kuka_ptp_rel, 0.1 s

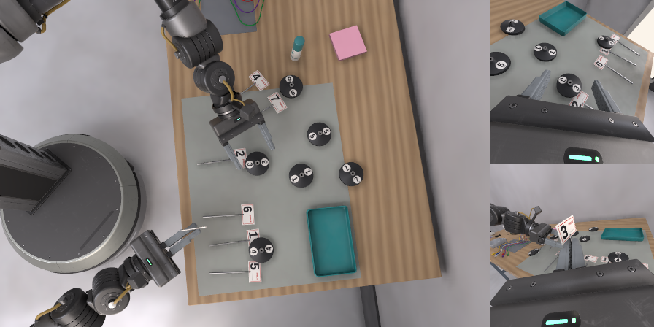R joints 56 -4 -82 74 1 0 -125, 538 289 138, 26 97 -1, 97 -26 -1, 3. L joints 71 87 -104 105 -2 -2 -100, 528 509 55, 77 -28 -57, -34 -94 0, 80. Torso joints 736. Camera 623 359 1037, -10 12 -99, 78 63 0

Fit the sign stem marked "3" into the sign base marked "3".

R: PTP_REL {A1 -0.01, A2 -0.08, A3 0.00, A4 -0.26, A5 0.06, A6 0.27, A7 -0.05}
R: GRIP(0.0)
L: PTP_REL {A1 -0.03, A2 -0.10, A3 -0.02, A4 -0.18, A5 0.03, A6 0.08, A7 0.02}
